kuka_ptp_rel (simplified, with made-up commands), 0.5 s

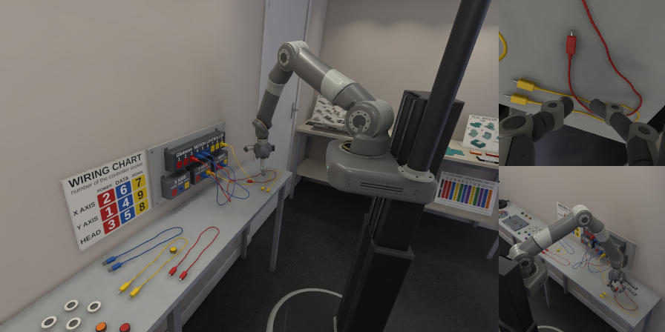R joints 36 58 -9 95 -12 27 34, 455 -429 900, -7 -17 -98, 24 -96 15, 21, tips 0 -24 176, 30 122 159, 0 21 178, -30 125 157. Torso joints 948. Base. Camera 250 907 1523, 19 -89 -41, -97 -23 6

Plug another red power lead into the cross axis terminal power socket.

PTP_REL {A1 4.95, A2 -2.40, A3 7.01, A4 -2.16, A5 2.89, A6 8.20, A7 -4.62}
GRIP(20.8)
